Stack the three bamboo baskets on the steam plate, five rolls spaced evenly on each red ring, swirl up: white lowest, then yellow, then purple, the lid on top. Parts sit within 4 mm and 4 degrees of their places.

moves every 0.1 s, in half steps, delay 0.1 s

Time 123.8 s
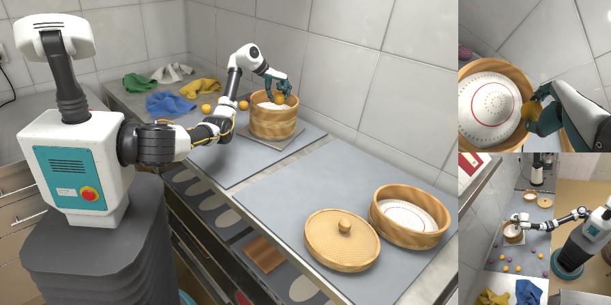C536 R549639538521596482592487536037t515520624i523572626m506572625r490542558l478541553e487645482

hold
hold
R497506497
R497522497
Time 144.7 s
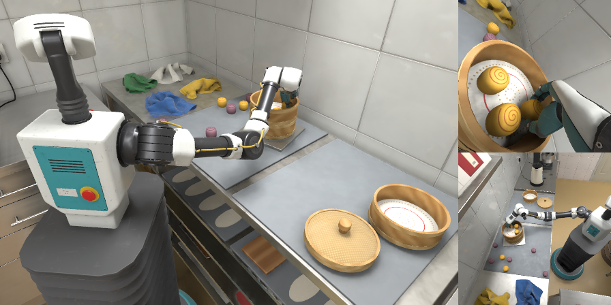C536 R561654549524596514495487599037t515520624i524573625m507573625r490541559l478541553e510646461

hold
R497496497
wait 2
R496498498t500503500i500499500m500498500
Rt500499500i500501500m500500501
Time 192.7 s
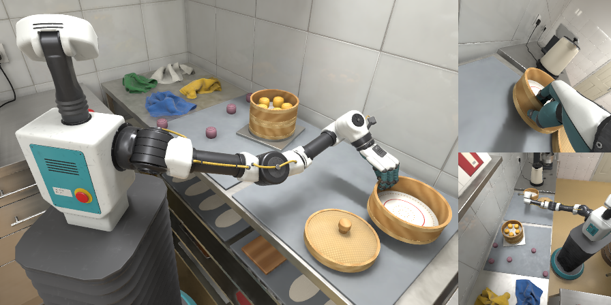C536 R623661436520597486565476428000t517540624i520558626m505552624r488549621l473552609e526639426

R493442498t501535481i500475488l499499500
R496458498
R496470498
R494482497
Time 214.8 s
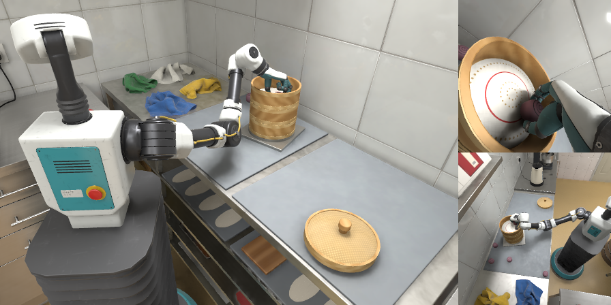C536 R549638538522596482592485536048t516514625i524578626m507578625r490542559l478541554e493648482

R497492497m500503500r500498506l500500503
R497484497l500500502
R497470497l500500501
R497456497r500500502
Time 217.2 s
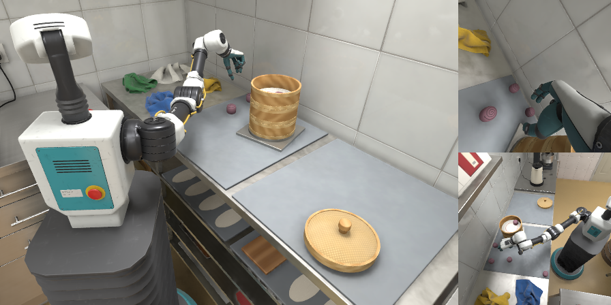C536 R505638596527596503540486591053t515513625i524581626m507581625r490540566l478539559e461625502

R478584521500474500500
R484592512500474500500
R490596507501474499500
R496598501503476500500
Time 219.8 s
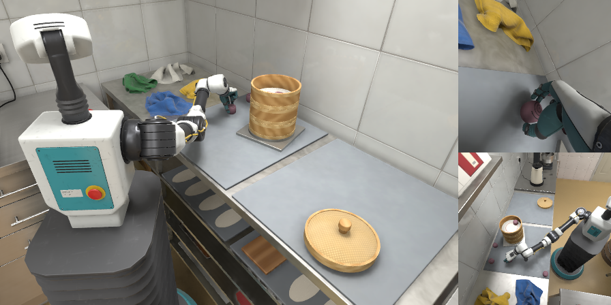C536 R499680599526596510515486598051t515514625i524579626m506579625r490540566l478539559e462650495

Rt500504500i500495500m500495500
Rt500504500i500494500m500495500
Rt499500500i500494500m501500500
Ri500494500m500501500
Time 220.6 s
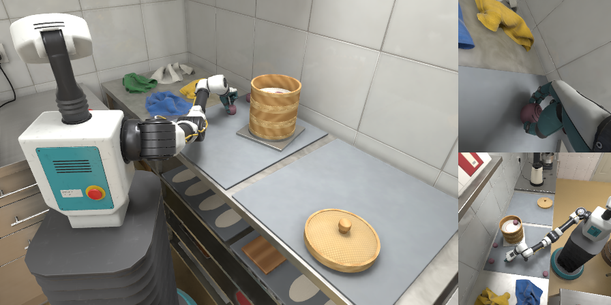C536 R499680599526596510515486598040t515517624i524569625m506575625r490540566l478539559e462650494

R497442497t500505500i499498500m500498500l501500497
R499418499r500500497
R499396499500498500500
R497386497500496500500t500505499i500496499m500496499r500501498l500501499
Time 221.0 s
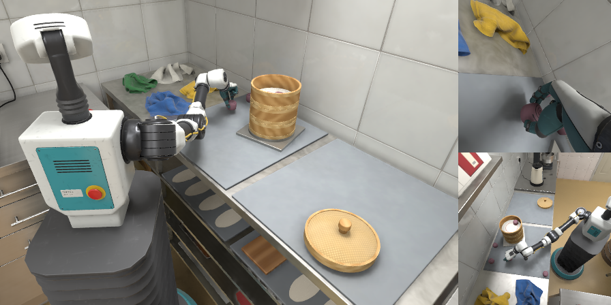C536 R499672599526596510515486598038t515519625i523569626m506575625r490540563l479540556e462647496

R499382496500494500500t500506499r500501498l500501499
R500384494t500507499i500496499m500496499l500501498
R505396490500496500500r500501498
R509406486500496500500
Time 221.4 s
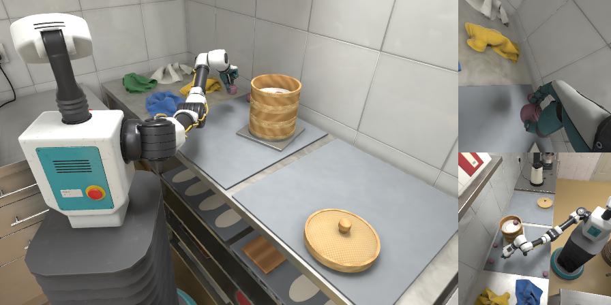C536 R499648598526596511512486598037t515519624i524568625m506573625r490541560l478541554e463634500

R518416481500494500500
R526420475
R535428470500496500500
R541438464500496500500
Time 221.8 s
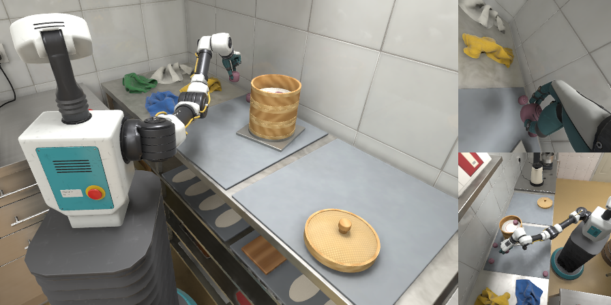C536 R504632595526596512509486599036t515520624i524568625m506573625r490542559l478541554e467626501

R549444456500494500500
R557450449
R564456442500494500500
R571462438
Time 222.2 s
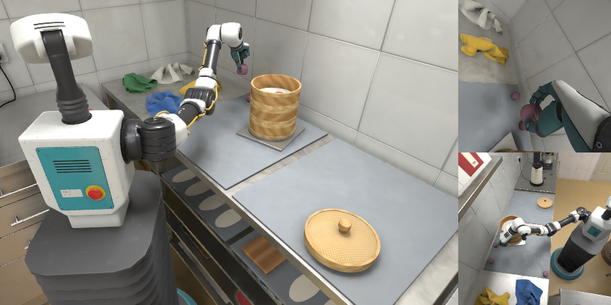C536 R514622587525596512506486599035t515520624i524568625m507573625r490542559l478541554e475624499

R580470433499494501500
R584476429499494501500
R588478425500494500500
R590480423500494500500
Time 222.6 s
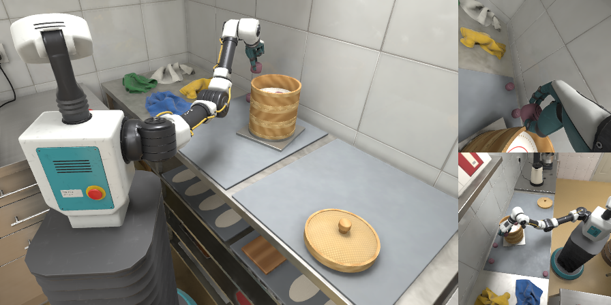C536 R528618576524596513502486599035t515520624i524568625m507573625r490542559l478541554e485624495

R588482425500494500500
R588486425500494500500
R584492426500494500500
R580500430500494500500
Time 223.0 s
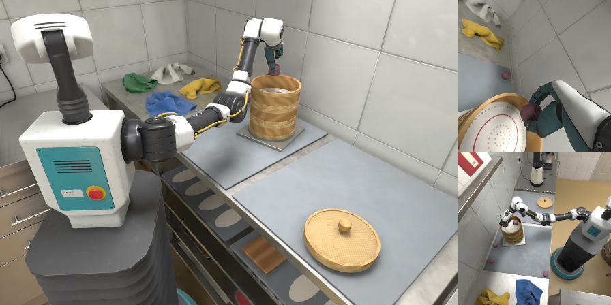C536 R548615560524596514498486599035t515520624i524568625m506572625r490542559l478541554e502624483

R565510441
R548520457500498500500
R528526474
R512526486
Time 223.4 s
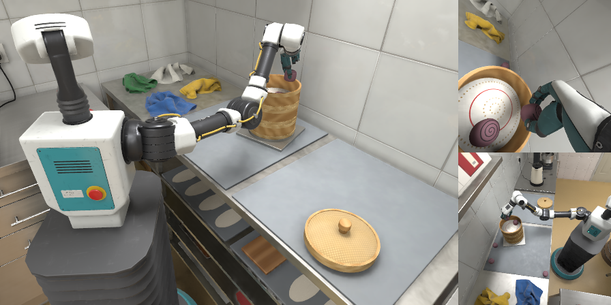C536 R560618550523596514495486599034t515521624i524567625m506572625r490542559l478541554e511626475

R500516494
hold
Ri500497500m500497500r500500499l500500499
hold
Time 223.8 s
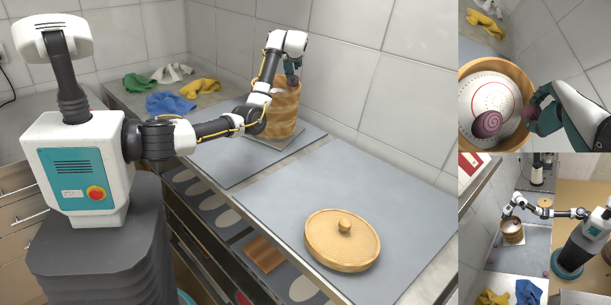C536 R561621549523596514495486599034t515521624i524567625m506572625r490542559l478541554e512627472

hold
R492502497504500496500t501507499i499496499m499496499
R486512497509500492500
R485530495512500486500
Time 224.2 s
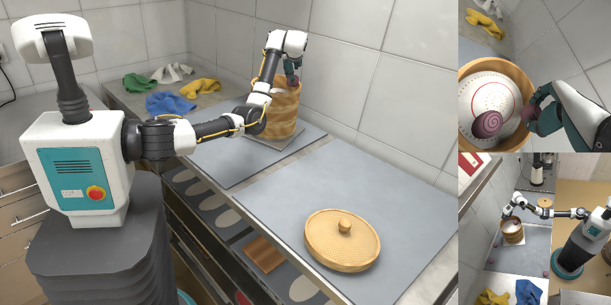C536 R561622549524596515495486599034t515521624i524567625m506572625r490542558l478541553e513628472

R492542494515500483500
R493546496513498488500
R493542496
R493532498
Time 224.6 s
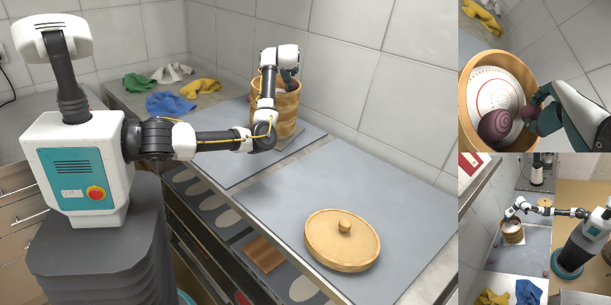C536 R560629549533592523493478597033t515521624i524566625m506571625r490542558l478541553e521636455

R496524498
R497512500
hold
hold
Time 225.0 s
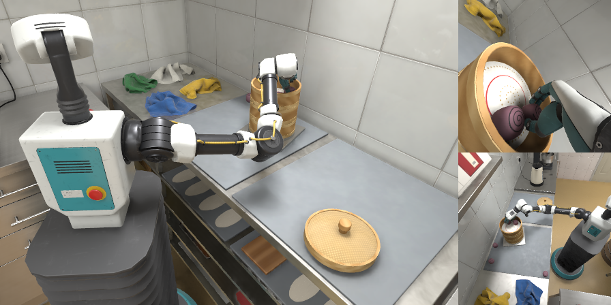C536 R559635549533591524493477597033t515521624i524566625m506571625r490542558l478541553e524636449

hold
R497498497t500504500i500498500m500498500
R497500497t500501500i500499500m500499500
Rt500498500i500502500m500502500
Rt500496500i500504500m500504500
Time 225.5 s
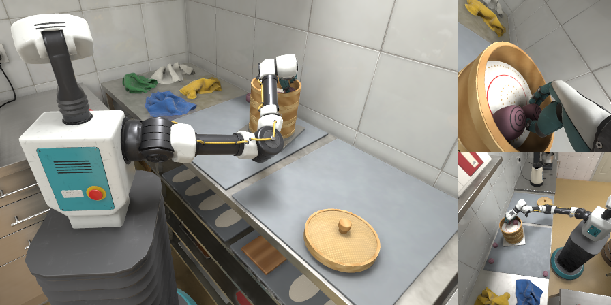C536 R559636549533591524493477597034t515520625i524567625m506571625r490542558l478541553e524636448

Rt500494500i500509500m500507500r500500501l500500501
Rt500493500i500512500m500509500r500499504l500500502
R499492499t500495500i500510500m500506500r500499505l500500503
R499486499t500498500r500499505l501498505
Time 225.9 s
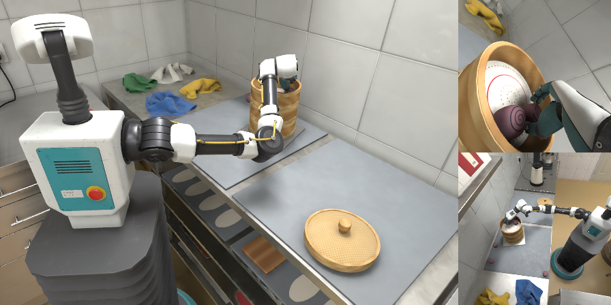C536 R559636549533591524493477597052t515513625i524579625m506581625r490541562l478541555e524636449

R496472498r500499503l501498503
R496456498r500500502l501499503
R496430498
R496412498499498501500m501500500r500500501
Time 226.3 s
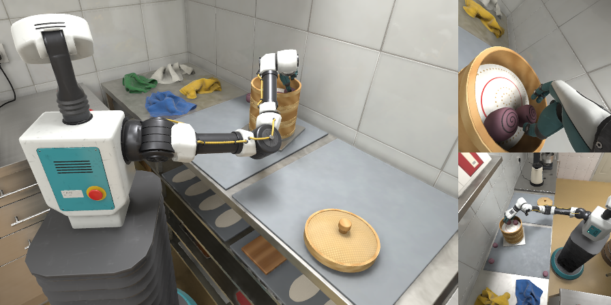C536 R559628549533591524493477597053t515513625i524581625m506581625r490540565l479539559e521635455

R493410498499496501500
R486420500496492501500
R473440501496492501500
R456456500497490503500
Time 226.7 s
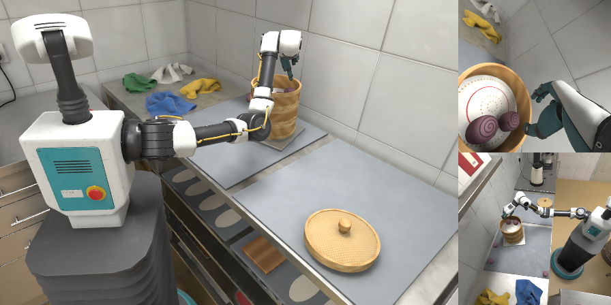C536 R557613550530592524489479597053t515513625i524581625m507581625r490540566l479539559e514629470

R436476503497490503500
R422490502497488503500
R404506506496484504500
R392518506494482506500
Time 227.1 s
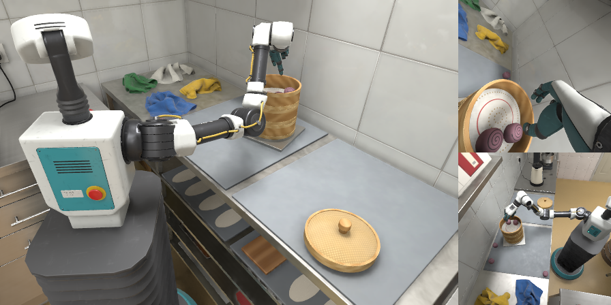C536 R543611551527593524481480596053t515513625i524581625m507581625r490540566l479539559e511631473

R385530507493482507500
R385536507494480508500
R384540508494480508500
R387540508494480508500
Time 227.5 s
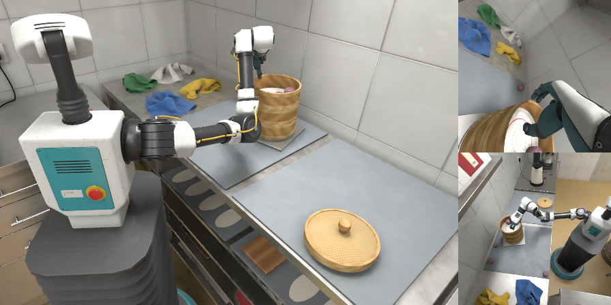C536 R523618553520595523471483594053t515513625i524581625m507581625r490540566l479539559e509637473

R384540508493480507500
R384542508494480506500
R385540507496480507500
R387540508496480507500
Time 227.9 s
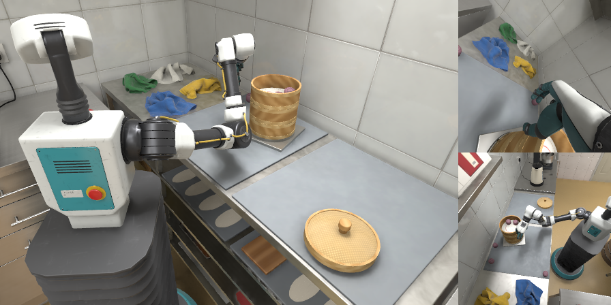C536 R498628555513597522458485590053t515513625i524581625m507581625r490540566l479539559e499648478

R387540508493480507500
R385542510493480507500
R385542507493480507500
R385540507494480506500
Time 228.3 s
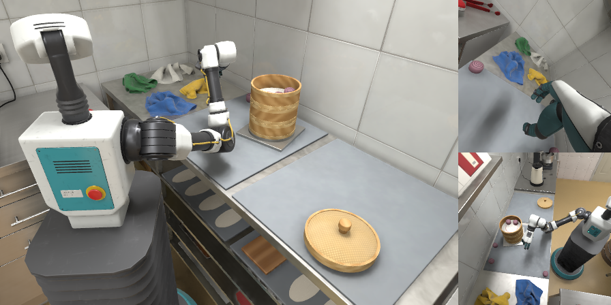C536 R476636557505598518447487584053t515513625i524581625m507581625r490540566l479539559e484656483

R385540507494480506500
R384542508494480506500
R384544508494480506500
R385544507494480506500
